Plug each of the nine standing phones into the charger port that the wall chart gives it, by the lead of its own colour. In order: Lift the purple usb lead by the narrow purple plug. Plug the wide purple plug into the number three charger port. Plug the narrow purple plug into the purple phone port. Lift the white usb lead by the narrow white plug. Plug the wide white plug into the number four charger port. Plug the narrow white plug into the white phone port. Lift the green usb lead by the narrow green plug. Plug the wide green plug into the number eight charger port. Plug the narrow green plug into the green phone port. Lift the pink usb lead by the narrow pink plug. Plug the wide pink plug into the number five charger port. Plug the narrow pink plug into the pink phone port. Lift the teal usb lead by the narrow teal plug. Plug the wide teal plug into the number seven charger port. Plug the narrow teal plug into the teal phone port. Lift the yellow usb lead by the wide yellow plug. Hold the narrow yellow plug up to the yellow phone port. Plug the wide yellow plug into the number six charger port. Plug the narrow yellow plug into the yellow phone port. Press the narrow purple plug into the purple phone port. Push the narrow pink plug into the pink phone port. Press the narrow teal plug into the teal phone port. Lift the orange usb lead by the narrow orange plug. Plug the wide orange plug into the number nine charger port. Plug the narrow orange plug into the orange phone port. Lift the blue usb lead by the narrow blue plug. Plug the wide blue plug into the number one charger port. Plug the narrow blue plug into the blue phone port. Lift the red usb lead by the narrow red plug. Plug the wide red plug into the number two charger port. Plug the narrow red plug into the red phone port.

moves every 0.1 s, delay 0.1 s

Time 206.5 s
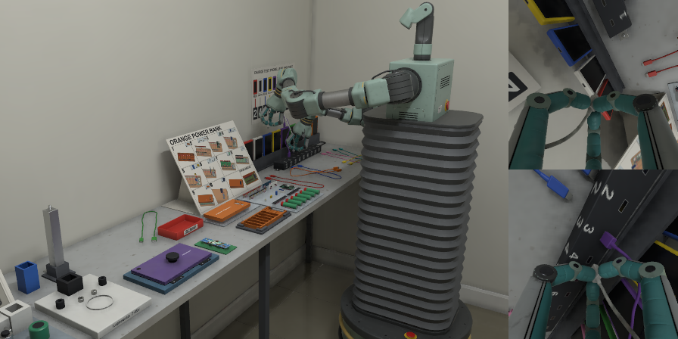C517 R549653841468593520423462552009t500494633i514508633m486508633e637609826 L514613800467591525576541450007t500508631i512494633m488495633e542576717

R501498499
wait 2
R501500499
R501502498502500501500
R502504497
R502504497
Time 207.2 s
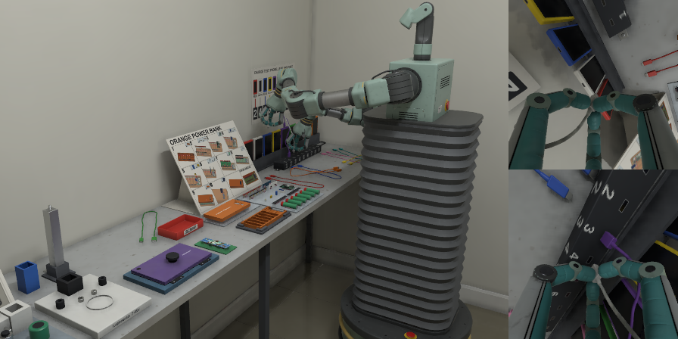C517 R549653841468592521423462551009t500494633i514508633m486508633e638610826 L514613800467591524576541450007t500508631i512494633m488495633e542576717

R501504499
R500503499
R500503499
hold
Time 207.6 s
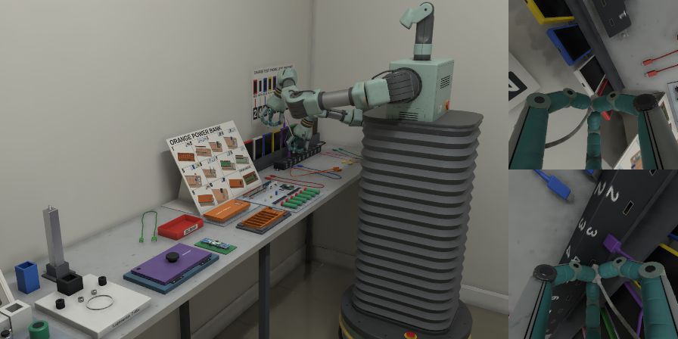C517 R549655841467592522423461551009t500494633i514508633m486508633e638610826 L514613800467591524576541450007t500508631i512494633m488495633e542576717

R501500499
hold
hold
R501501499
R502503499
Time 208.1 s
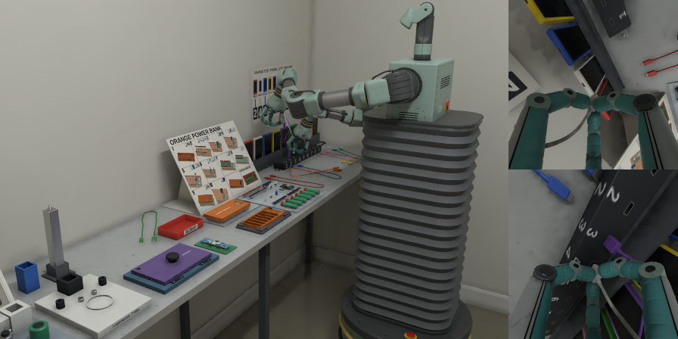C517 R549655841467592522423461551009t500494633i514508633m486508633e638611826 L514613800467591524576541450007t500508631i512494633m488495633e542576717

R502505498
R502506498
hold
hold
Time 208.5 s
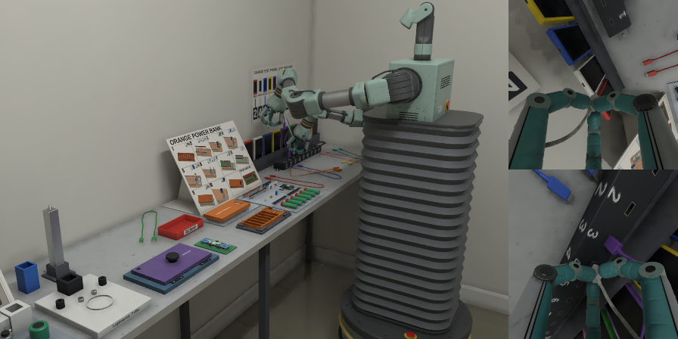C517 R549656841467592522424460551009t500495633i514508633m486508633e638611826 L514613800467591525576541450007t500508631i512494633m488495633e542576717

hold
R502507498
R503509498
R503511498
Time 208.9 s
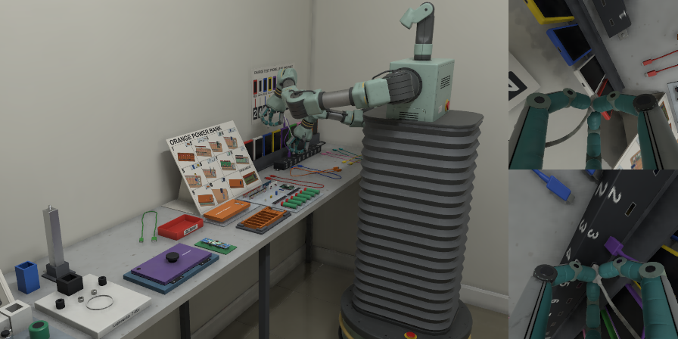C517 R549656841466592522424460551009t500495633i514508633m486508633e639611825 L514613800467591525576541450007t500508631i512494633m488495633e542576717

R504513498
hold
hold
R503510498
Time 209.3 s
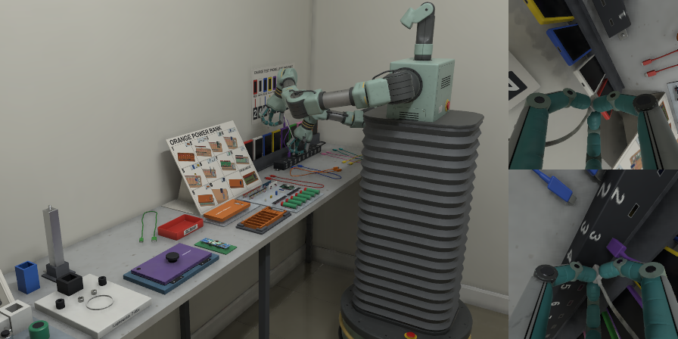C517 R549657841466591522424460551009t500495632i514509633m486508633e639612825 L514613800467591525576541450007t500508631i512494633m488495633e542576717

hold
hold
R502505498
R502502498
R501499499
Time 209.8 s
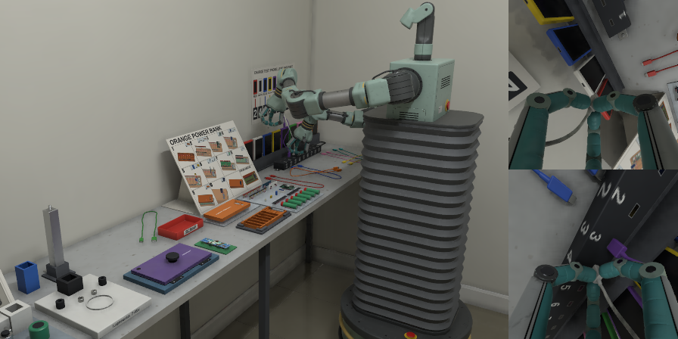C517 R549657841466592522424460551009t500495632i514509633m486508633e639612825 L514613800467591525576541450007t500508631i512494633m488495633e542576717

R501497499
R501496499
hold
Ri475485477m525486477
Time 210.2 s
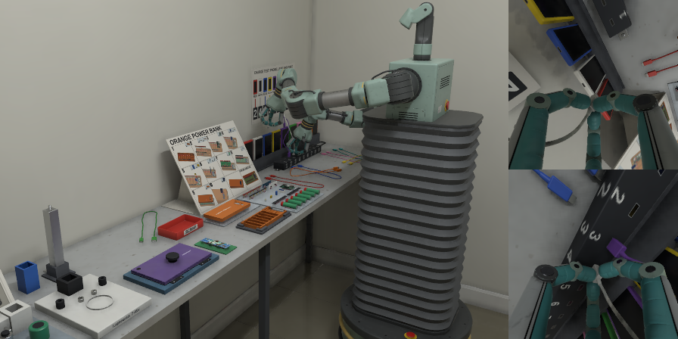C517 R549657841467592521423461551009t500495633i514508633m486508633e638611825 L514613800467591524576541450007t500508631i512494633m488495633e542576717

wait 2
Rt500515486i477487480m523487480
Rt500505493i485492489m515492489
Rt500492498i497498497m503498497
Rt500488499i501501499m499501499
Rt500487501m499502499
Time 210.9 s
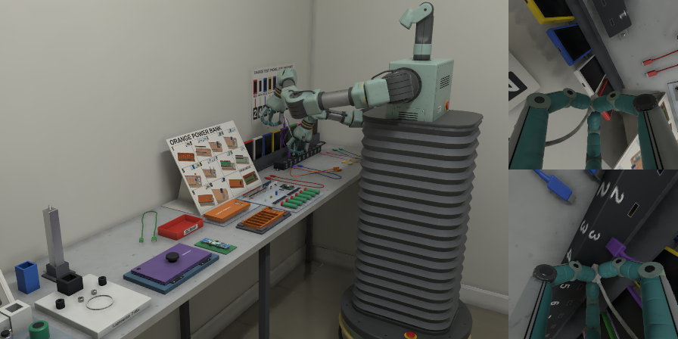C517 R549657841467592522423461551010t500492631i514507633m486506633e638611825 L514613800467591524576541450007t500508631i512494633m488495633e542576717

Rt500492502i501502499m499503499
Rt500498501i501502499
hold
R501496498t500496500i505504500m496502500
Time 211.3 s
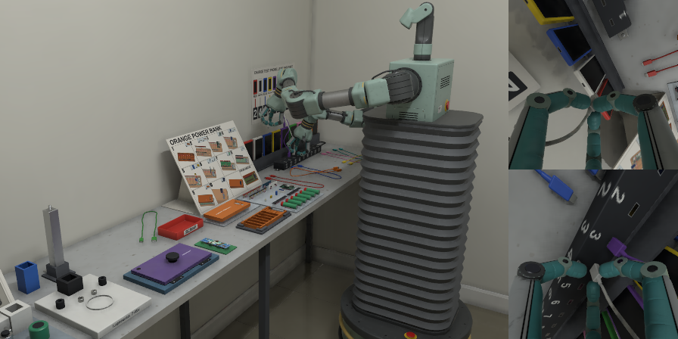C517 R549657841467592522423461551020t500482633i515509632m485509632e638611825 L514613800467591524576541450007t500508631i512494633m488495633e542576717

R502492498
R508485494i506504501
R517479488
R529472480501500501500t500499500i504502500m499501500
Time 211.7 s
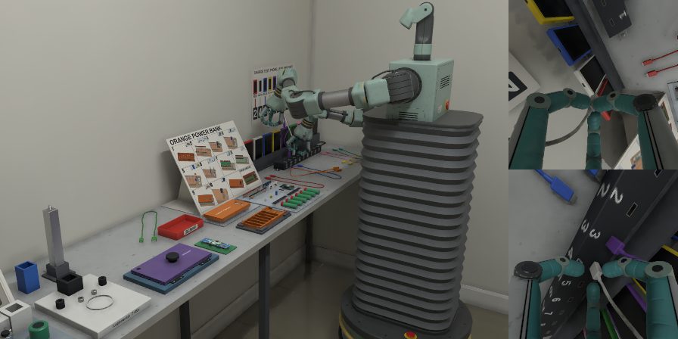C517 R550654840467592522423461551029t500478633i520512632m481511632e640611826 L514613800467591524576541450007t500508631i512494633m488495633e542576717

R538465475502500502500i501500500 L501499499
R542456473504500507500i499499500 L499501500500499500500
R543449472508500512500 L497503501
R539448475511500517500 L494506503
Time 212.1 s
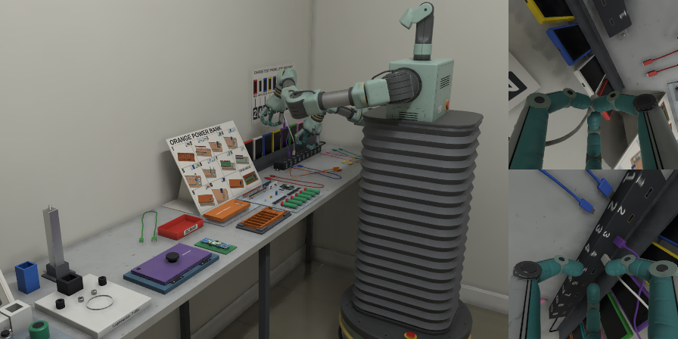C517 R562641831462589525426455549031t500477633i521513632m480512632e651613831 L514613800467591524576541450007t500508631i512494633m488495633e542576718

R533451478513500519500i499499500 L490509506500499500500
R523462485510501516500 L484513509
R513477491506501509500 L479515513
L477515513
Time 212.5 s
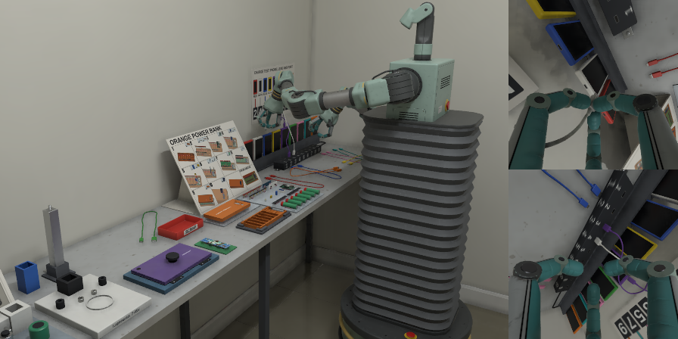C517 R573625825445576536437434542030t500477633i520512632m480512632e659615833 L510617803467591523577540451007t500508631i512494633m488495633e545576722

R501497498501500501500 L480512512
L486508507
L494502503
R501498499
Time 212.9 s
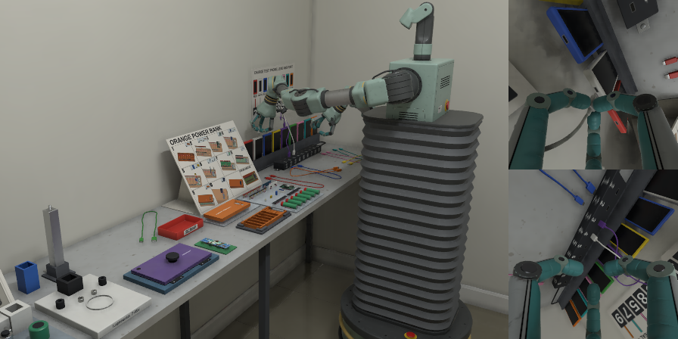C517 R573625825444574537438433541030t500477633i520512632m480512632e659615833 L503622807467592523577540451007t500508631i512494633m488495633e548575728

hold
hold
L501499498
hold
hold
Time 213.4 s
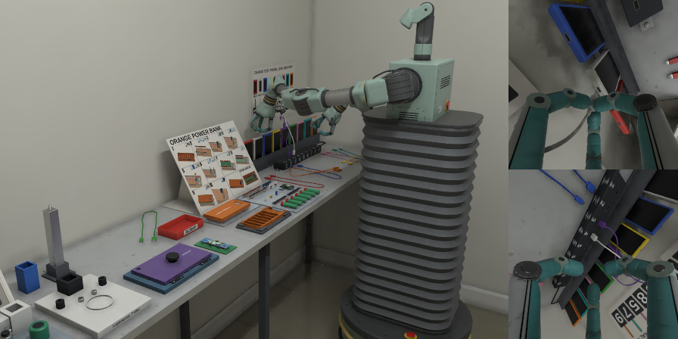C517 R573625825444574537438433541030t500477633i520512632m480512632e659615833 L503622808467591524577541451007t500508631i512494633m488495633e548575728

R499498498
hold
hold
hold
L502501499
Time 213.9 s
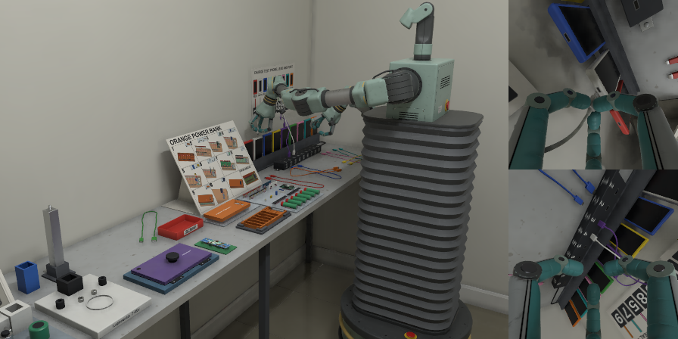C517 R573624825444574537438433541030t500477633i520512632m480512632e659615832 L503622808467591524577541451007t500508631i512494633m488495633e548575728

L502503499501500499500
L502505499
L501504499
L501503498
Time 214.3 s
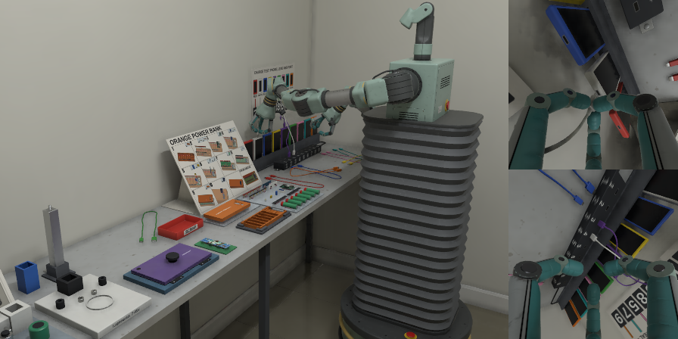C517 R573624825444574537438433541030t500477633i520512632m480512632e659615832 L503624808468591524577540451007t500508631i512494633m488495633e549576728

L502502498
L502501498
hold
hold
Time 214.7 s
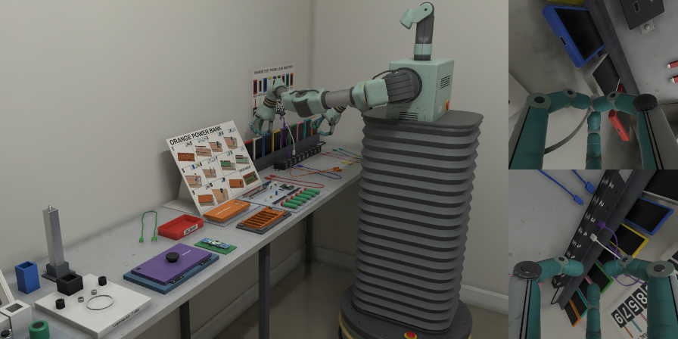C517 R573624825444574537438433541030t500477633i520512632m480512632e659615832 L503625808468591524577540451007t500508631i512494633m488495633e549576728

L501499498
hold
hold
L501499498
L502500498
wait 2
L501500498
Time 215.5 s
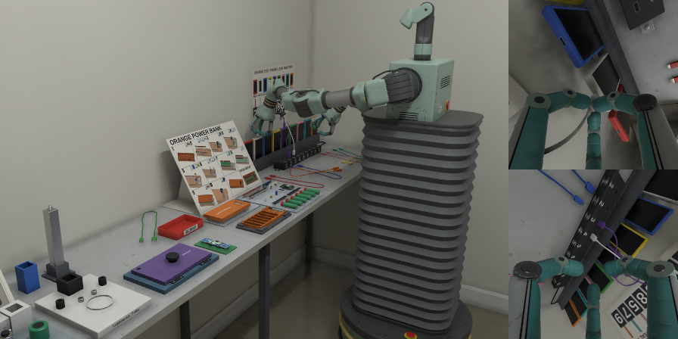C517 R573624825444574537438433541030t500477633i520512632m480512632e659615832 L503625808467591524577541451007t500508631i512494633m488494633e549577728

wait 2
L501498498
L500497498
L499497498
L499498498
L500500498
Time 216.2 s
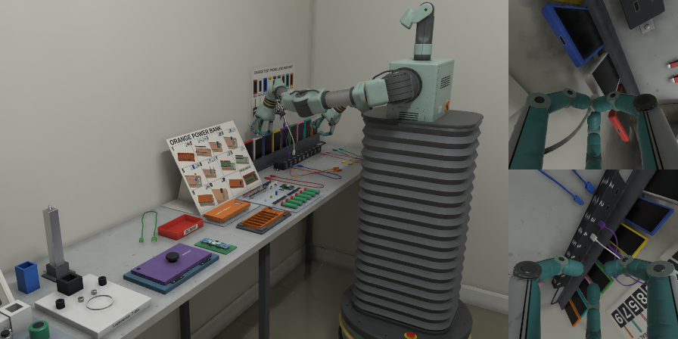C517 R573625825444574537438433541030t500477633i520512632m480512632e659615832 L502625808468591524577540451007t500508631i512494633m489495633e549576728

L500501498
hold
L501501497
hold
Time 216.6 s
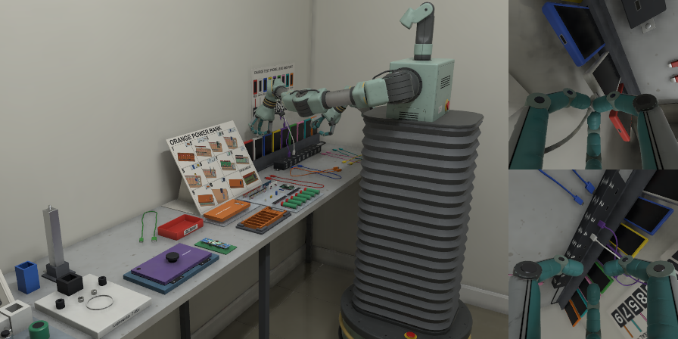C517 R573624825444574537439433541030t500477633i520512632m480512632e659615832 L502625808468591524577541451007t500508631i512494633m489494633e549576728

hold
hold
L501504498t500485489i475513477m525513476
L501506498
L501507498
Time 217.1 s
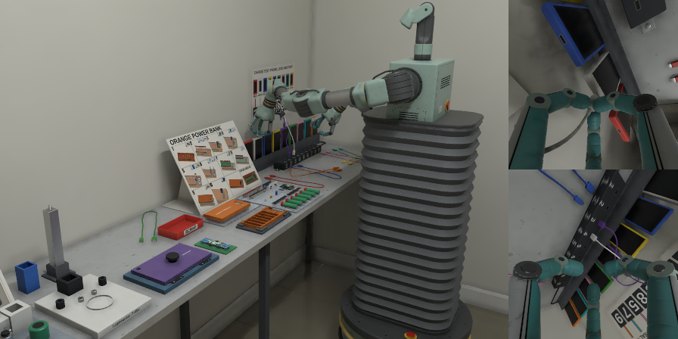C517 R573624825444574537439433541030t500477633i520512632m480512632e659615832 L502625808467591525577541451007t500508631i512494633m489494633e549576728

hold
hold
L501502498
L501497497
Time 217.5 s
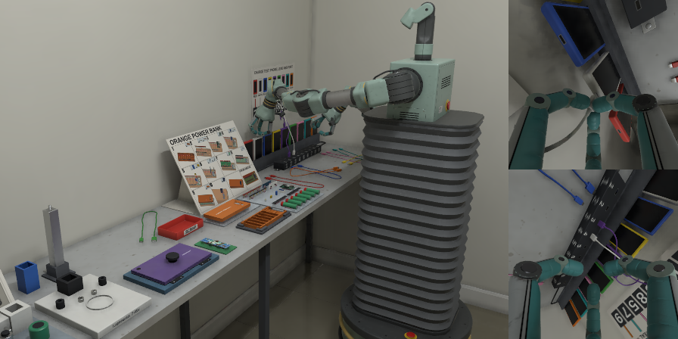C517 R573624824444574537438433541030t500477633i520512632m480512632e659615832 L502625808467591525577541451007t500508631i512493633m489494633e549577728

R500499499 L501493498
L500490498
L501490498
hold
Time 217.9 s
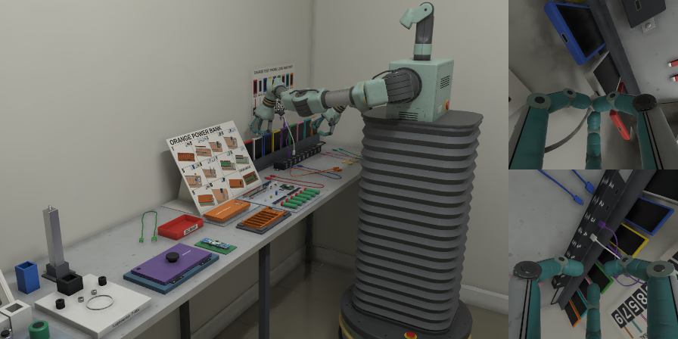C517 R572625825444574537438433541030t500477633i520512632m480512632e659615832 L502623808468591524577540451007t500508632i512494633m489494633e549575728

hold
hold
hold
L501498498
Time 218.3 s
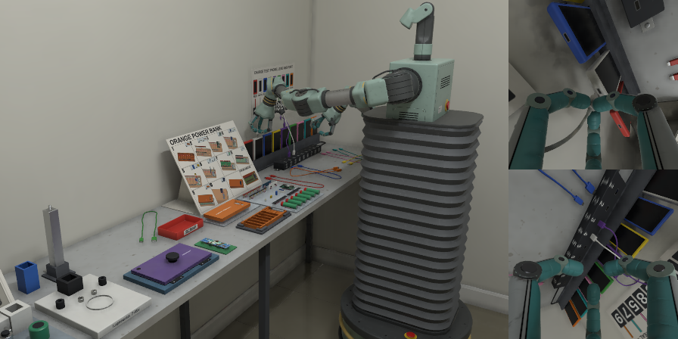C517 R573625825444574537438433541030t500477633i520512632m480512632e659615832 L502623808468591524577540451007t500508632i512494633m489494633e549575728

hold
L501500498i475513475m525513475
L502503497
L502504497
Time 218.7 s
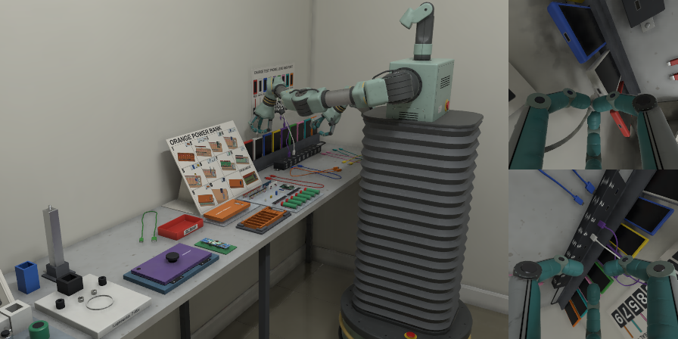C517 R573625825444574537438433541030t500477633i520512632m480512632e659615832 L502623808468591524577540451007t500508632i512494633m489494633e549576728

L502504498
L501503498
L501503498
L501502498t500485487i475514476m525514476
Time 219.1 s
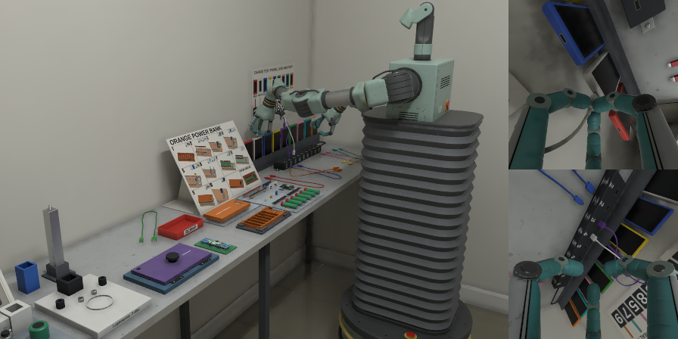C517 R573625825444574537438433541030t500477633i520512632m480512632e659615832 L502625808467591524577541451006t500507631i512494633m489494633e549576728

hold
hold
L502504498
L502506498
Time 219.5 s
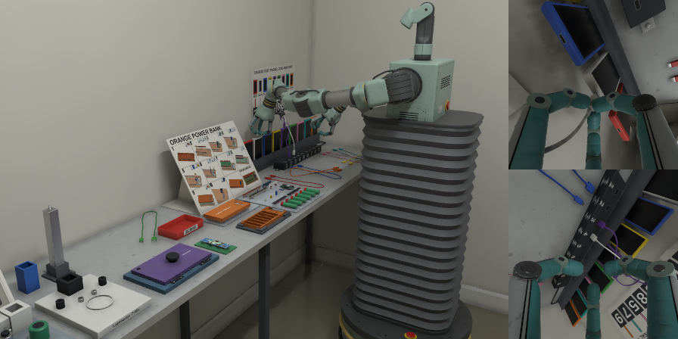C517 R573625825444574537438433541030t500477633i520512632m480512632e659615832 L502625808467591524577541451006t500507631i512494633m489494633e549577728

L502506497
hold
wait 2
L501505498
L501505498
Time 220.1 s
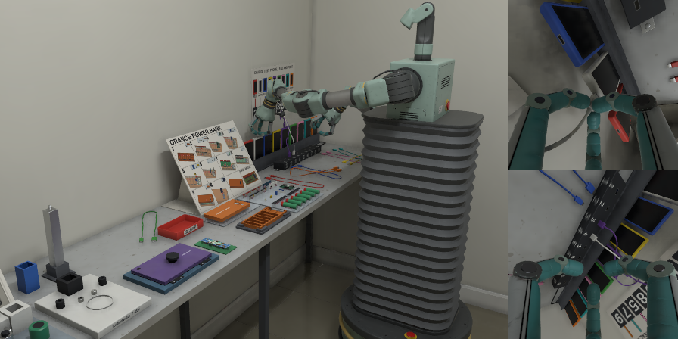C517 R573625825444574537438433541030t500477633i520512632m480512632e659615832 L502625808467591525577541451006t500507631i512494633m489494633e549577728

L501507498
hold
hold
hold
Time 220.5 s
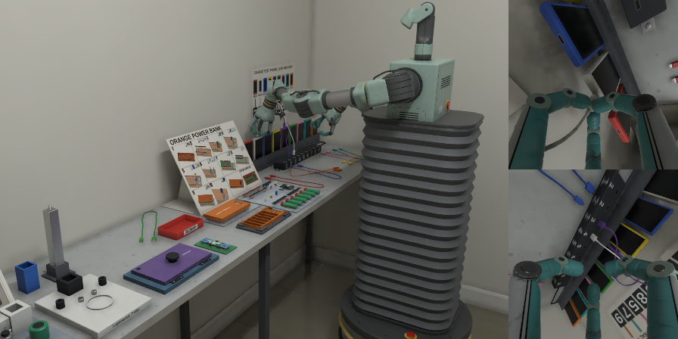C517 R573624824444574537439433541030t500477633i520512632m480512632e659615832 L502626808467591525577541451006t500507630i512493633m489494633e549577728

hold
L502510497t500486489
L502512497
L502512497
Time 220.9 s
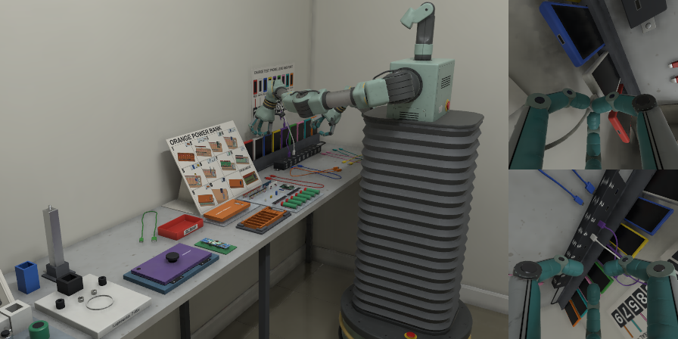C517 R573624825444574537439433541030t500477633i520512632m480512632e659615832 L502626808467591525577541451006t500507630i512493633m489494633e549578728

hold
hold
L501505498
L501502498
L501499498
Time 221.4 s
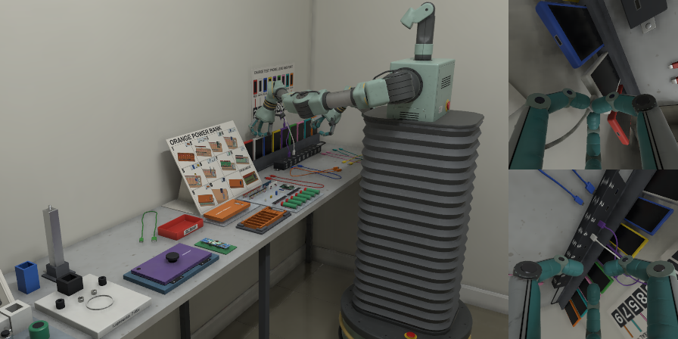C517 R573624825444574537438433541030t500477633i520512632m480512632e659615832 L502627808467591525577541451006t500507630i512493634m489494634e549578728

L501496498
hold
L502496497500500500500
hold
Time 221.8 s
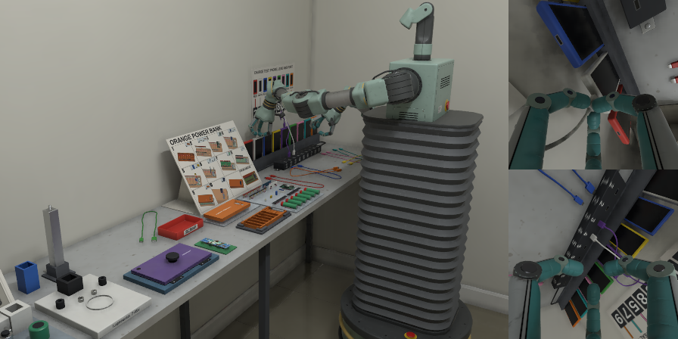C517 R573625825444574537438433541030t500477633i520512632m480512632e659615832 L502626808468591524577540451006t500507631i512494634m489494634e549577728

L502497498
hold
hold
Lt500489492i479511482m521511482
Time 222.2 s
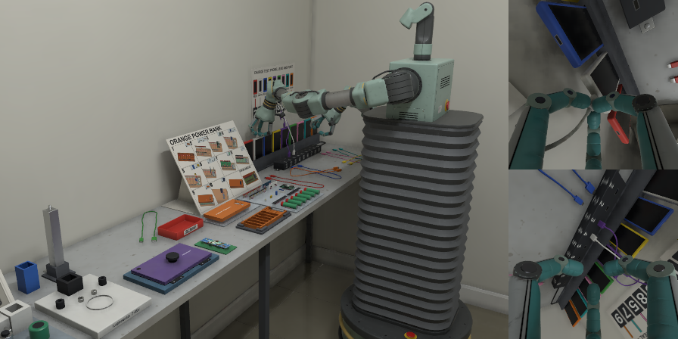C517 R573625825444574537438433541030t500477633i520512632m480512632e659615832 L502626808468591524577540451006t500507631i512494634m489494634e549577728

Lt500496498i492504495m508504495
Lt500501500i501500500m499500500
Lt500502500i502499500m498499500
Lt500504499i503498500m497498500
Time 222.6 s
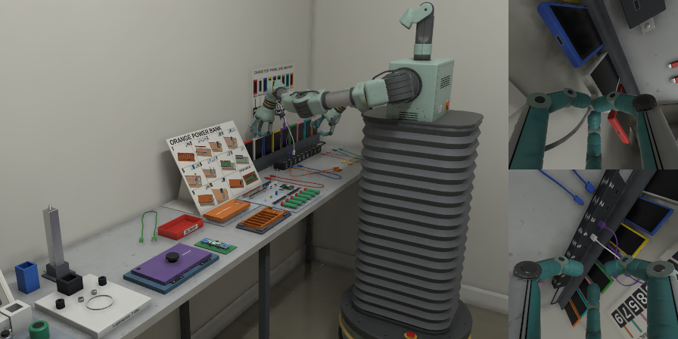C517 R573625825444574537438433541030t500477633i520512632m480512632e659615832 L502626808467591524577540451009t500508631i514494634m487495634e549577728

Lt500505500i503497500m497497500
Lt500507501i503497499m497497499
Li501498499m498498499
Lt500504501m500499499
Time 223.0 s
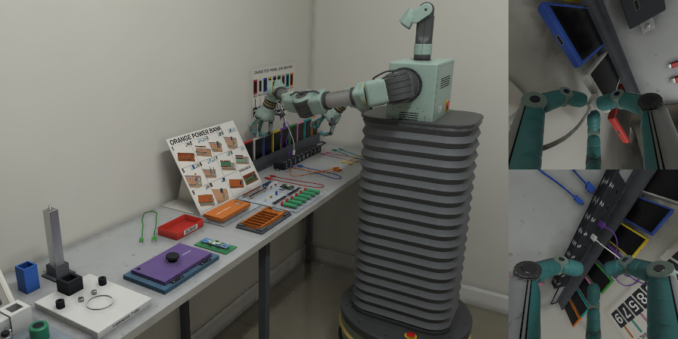C517 R573625825444574537438433541030t500477633i520512632m480512632e659615832 L502626808467591524577540451018t500515632i516491634m484492634e549577728

Li499500499
L501498497t500504500i502499499m498498499
L502495497t500504500
L504490496
L510483493
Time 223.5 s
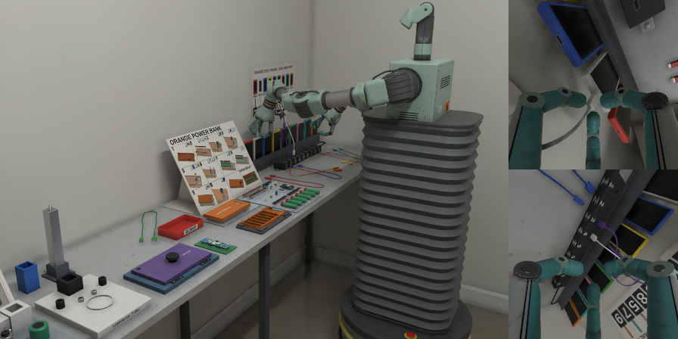C517 R573625825444574537438433541030t500477633i520512632m480512632e659615832 L503625807468591524577540451024t500520632i517490632m483490632e549577728

L517477487t500501500i501499500m499499500
L527476480e485501475
L535478473501500502500m499500500
L536483464503500505500
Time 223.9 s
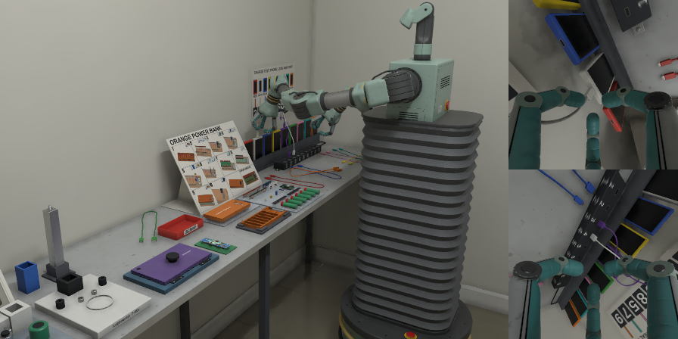C517 R573625825444574537438433541030t500477633i520512632m480512632e659615832 L509618803467591525577541451026t500521632i518489632m482489632e544578719

L534488457505500509500
L530492449507500514500
L527495443509500518500
L523497444510500519500
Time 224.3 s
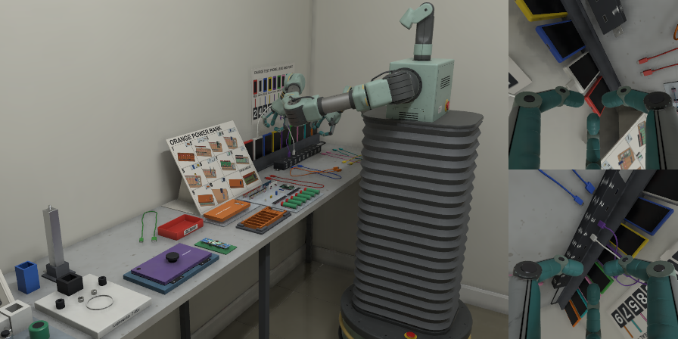C517 R573625825444574537438433541030t500477633i520512632m480512632e659615832 L520614789456584531571554454026t500521632i519489633m481489632e537584700

L518498452509500517500
L511499468506500511500
L506499484503500506500
hold
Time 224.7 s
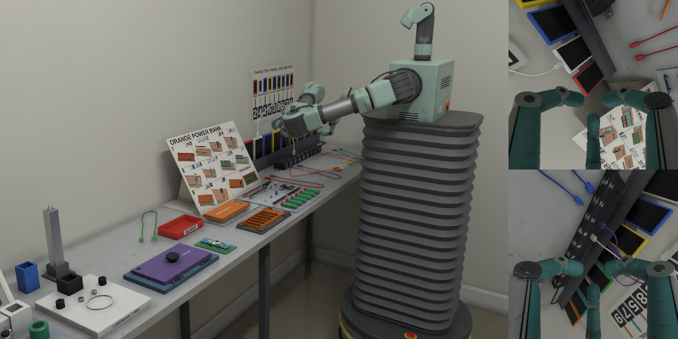C517 R573624824444574537438433541030t500477633i520512632m480512632e659615832 L525613774442571539559570461026t500521632i519489633m481489632e536589686

hold
hold
hold
hold
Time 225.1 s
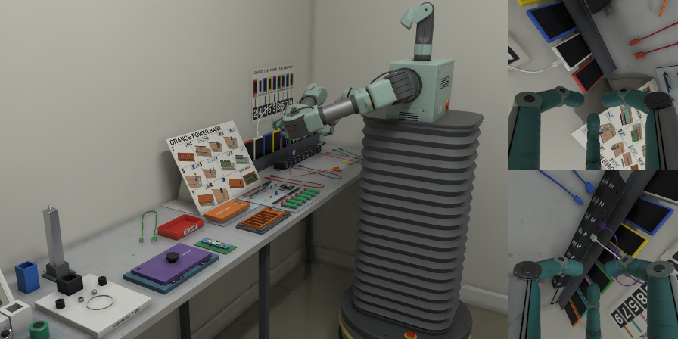C517 R573624824444574537438433541030t500477633i520512632m480512632e659615832 L525613773441570539558571461026t500521632i519489633m481489632e537589686

hold
B500503500
B500508500
B500514500
B500520500
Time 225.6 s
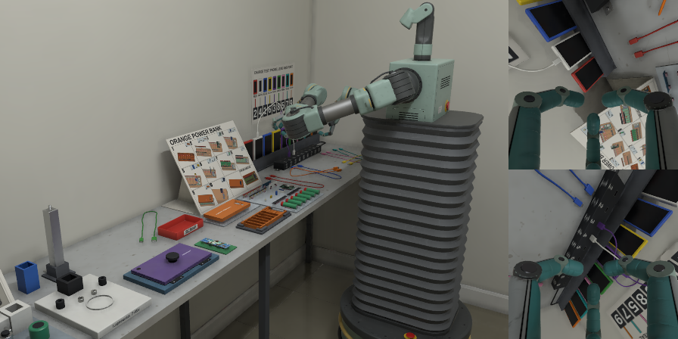C517 R571625823444574537439433541030t500477633i520512632m480512632e657615830 L524613771441570539558571461026t500521632i519489633m481489632e535589684

L499499496 B500526500
B500531500
B500536500
B500541500
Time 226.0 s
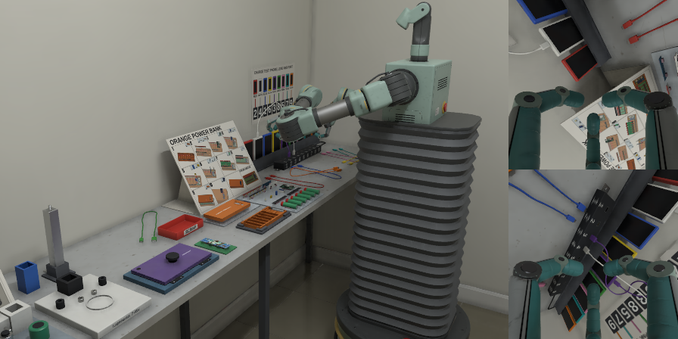C517 R564625811444574537438433541030t500477633i520512632m480512632e650615819 L516613760441570539558571461026t500521632i519489633m481489632e528589673

B500545500
B500549500
B500554500
B500558500
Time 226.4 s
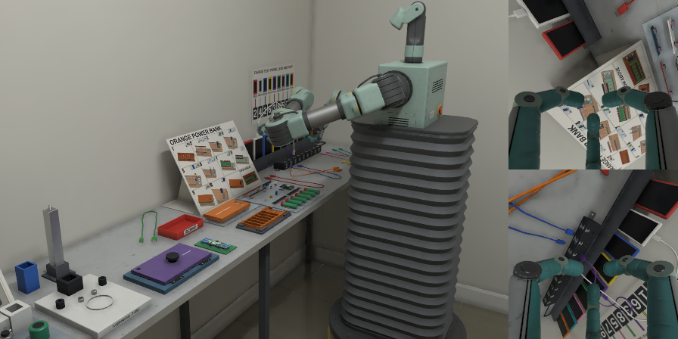C517 R553625794444574537439433541030t500477633i520512632m480512632e639615802 L505613743441570539558571461026t500521632i519489633m481489632e516589656

B500561500
B500564500
B500567500
B500569500
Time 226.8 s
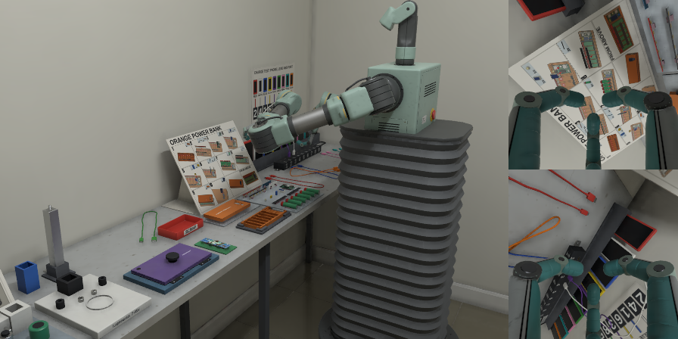C517 R538625772444574537438433541030t500477633i520512632m480512632e624615780 L490613720441570539558571461026t500521632i519489633m481489632e502589633

B500571500
B500572500
B500573500
B500574500
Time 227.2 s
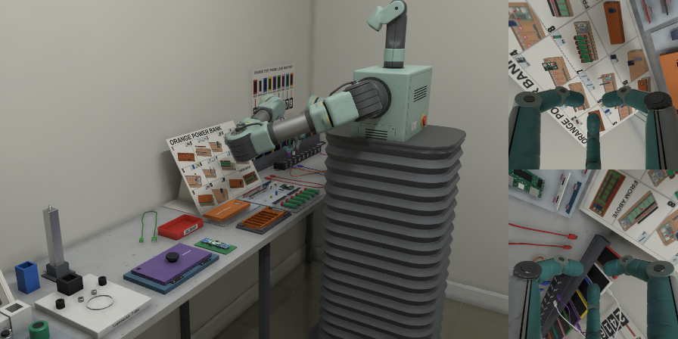C517 R521625746444574537438433541030t500477633i520512632m480512632e607615754 L473613695441570539558571461026t500521632i519489632m481489632e485589608

B500574500
B500574500
B500573500
B500572500
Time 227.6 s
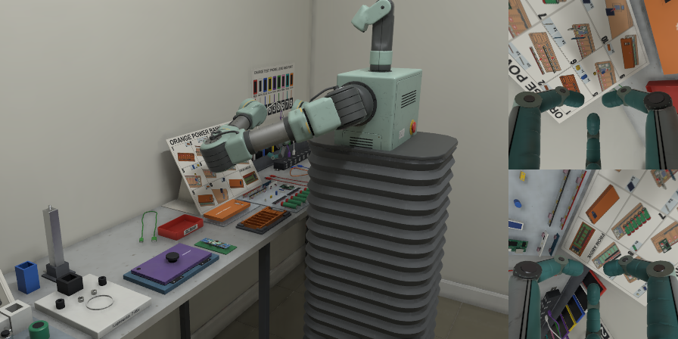C517 R504625720444574537438433541030t500477633i520512632m480512632e590615728 L456613669441570539558571461026t500521632i519489633m481489632e468589582

B500570500
B500567500
B500565500
B500562500
